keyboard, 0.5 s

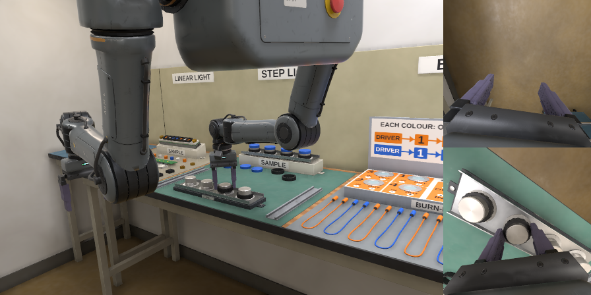R -13 400 1207, 1 100 -1, -100 1 -3, 56. L -384 318 894, 0 100 0, -78 0 -63, 94. Base. Camera 450, -1 21 98, 100 6 0

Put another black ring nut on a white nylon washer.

R> a1 w1 e64 x4
